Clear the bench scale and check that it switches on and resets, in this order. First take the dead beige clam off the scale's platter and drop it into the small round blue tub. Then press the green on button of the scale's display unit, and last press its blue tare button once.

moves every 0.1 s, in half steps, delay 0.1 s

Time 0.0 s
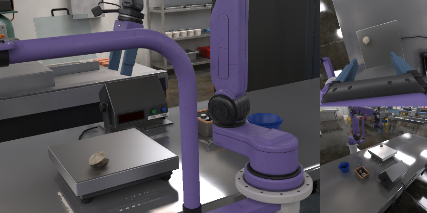C517 R470561521473595486459502591094e538506487

hold
R499508496498500502500
R496522491498502509500
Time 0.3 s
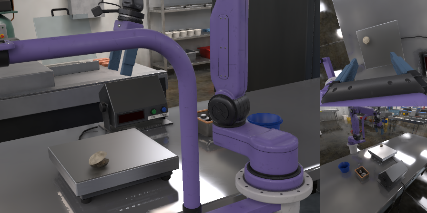C517 R470561521473595486459502591094e538506487

R490542482495504517500
R486564470491504524500
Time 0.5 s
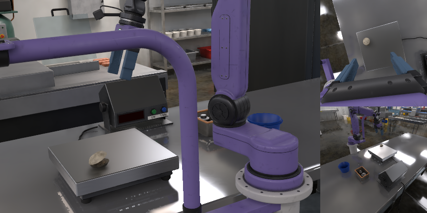C517 R469565520468594485460501592094e539506486

R482580463488504531500
R482584461489504535500
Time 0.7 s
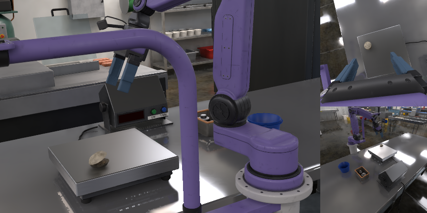C517 R466575515456587480461501592094e542506485

R485578464488504533500
R487570468489506529500
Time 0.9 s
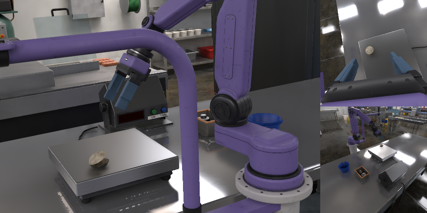C517 R465584511444580477463500593094e542506486

R488562472491506524500
R492546481493504518500
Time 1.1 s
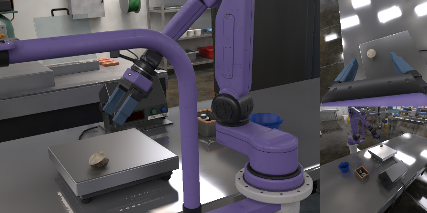C517 R464590508438575476465500594094e541506488

R494528489496502511500
R494520491498500511500e491502526
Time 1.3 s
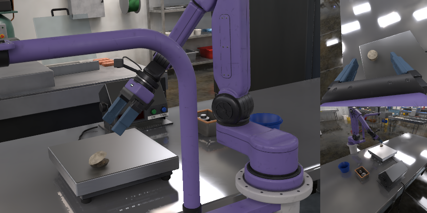C517 R463594506434571476466501594094e538506490

R496520491498500509500e498504539
R496520491497502507500e495504536
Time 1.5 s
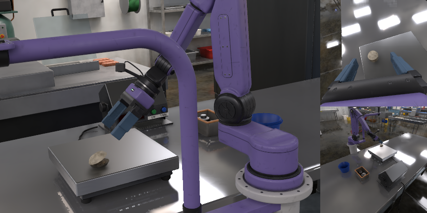C517 R462597505431568475466500594094e537506493

R496518491497502507500e491506526
R498514492497500507500e492506520
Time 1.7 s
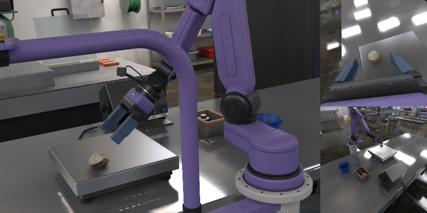C517 R462599504429566475467500594094e536506497

R499508496499500504500e495504513
hold
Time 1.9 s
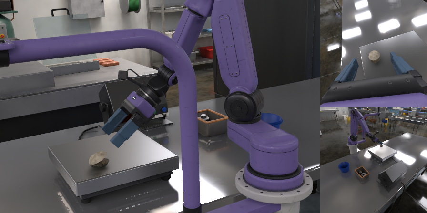C517 R462600503428564474467500594094e535507500

hold
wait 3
R493508497
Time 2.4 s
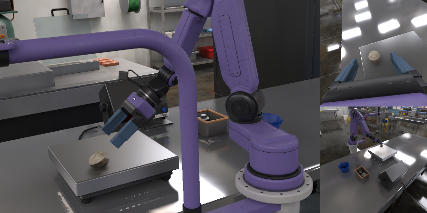C517 R462600503428564475467500594094e535507500

R487518495
R476532493e457514519
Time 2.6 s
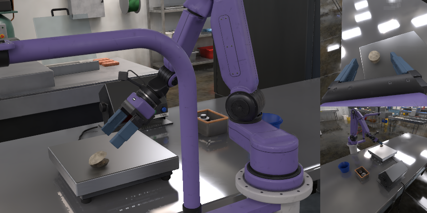C517 R461601503428564475467500594094e534507501

R467544488e444524524
R467544488e442526518
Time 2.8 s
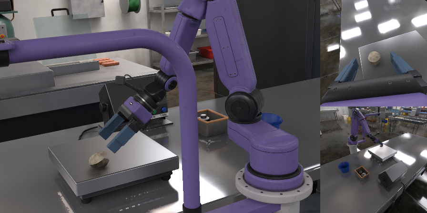C517 R458606502428564475467500594094e525510504

R471538489500500500460e451526512
R478528492500500500460e465522507
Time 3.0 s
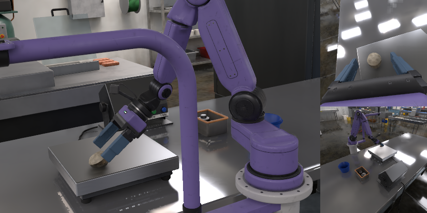C517 R455610501428564475467500594094e522512505

R485520495500500500460e476514503
R491510498
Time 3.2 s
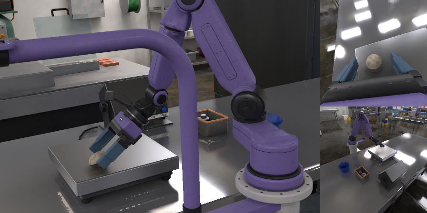C517 R452614500428564474467500594093e517515506

R498502498500500500460
R500500500500500500460
